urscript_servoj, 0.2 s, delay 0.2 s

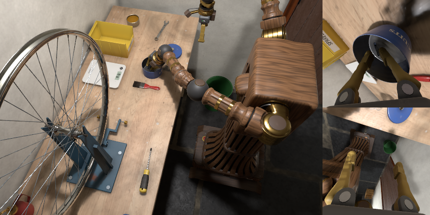R joints 153 44 48 114 -49 -84 51, 372 -231 1148, -3 0 -100, 0 -100 0, 97. L joints 89 -17 75 39 -98 -55 -50, 631 -142 923, 46 -19 -87, -80 32 -50, 16. Torso joints 401. Camera 338 690 1998, 14 -47 -87, -97 -24 -3
servoj([2.6701, 0.7690, 0.8387, 1.9928, -0.8534, -1.4612, 0.8883]) # right
rq_move(8) # right
servoj([1.5616, -0.2902, 1.3015, 0.6736, -1.7089, -0.9636, -0.8741]) # left
rq_move(214) # left
set_torso([0.401])

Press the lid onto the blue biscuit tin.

servoj([2.4945, 0.7444, 0.7600, 1.8137, -0.9697, -1.3671, 0.7303]) # right
rq_move(87) # right
servoj([1.7684, -0.1132, 1.3138, 1.0599, -1.6727, -1.0561, -0.6931]) # left
